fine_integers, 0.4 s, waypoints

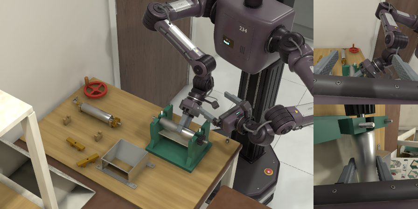R 515 84 146, 72 19 -66, 64 17 75, 39. L 501 223 376, -6 -100 -7, -100 5 6, 110. Base. Camera 1428 953 1432, -49 -55 -67, -75 67 0
51498,8364,14611,15125,19665,8800,3949,50086,22302,37588,12429,-12454,10938,11000,0,0,0

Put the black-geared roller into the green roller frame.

51429,8330,13908,15082,19627,8816,0,50025,22230,37601,12402,-12502,10909,11000,0,0,0
